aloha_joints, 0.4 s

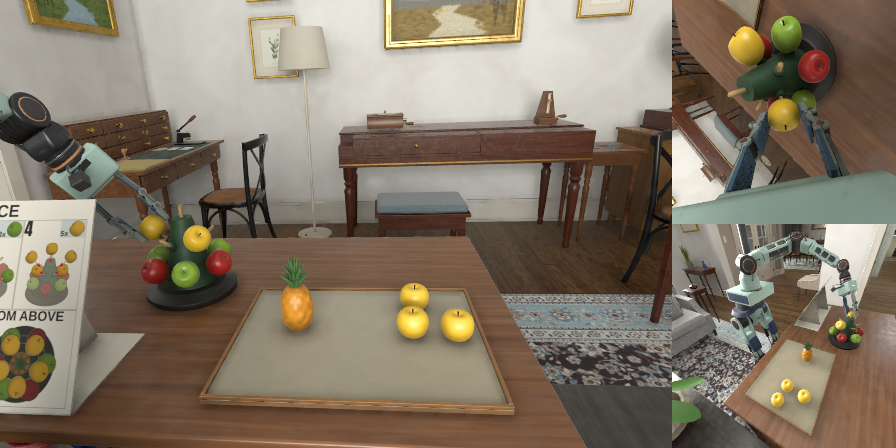R joints -61 74 -64 81 -138 -39 135, 678 149 154, 45 -39 -81, -62 52 -59, 49. Torso joints 423. Base. Camera -77 -361 417, 93 14 -33, 14 -99 -5
[-1.072, 1.298, -1.116, 1.413, -2.415, -0.676, 2.364, 0.36, 0.423, 0.000, 0.000, 0.000]

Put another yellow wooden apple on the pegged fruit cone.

[-1.064, 1.301, -1.105, 1.429, -2.404, -0.652, 2.347, 0.31, 0.423, 0.000, 0.000, 0.000]
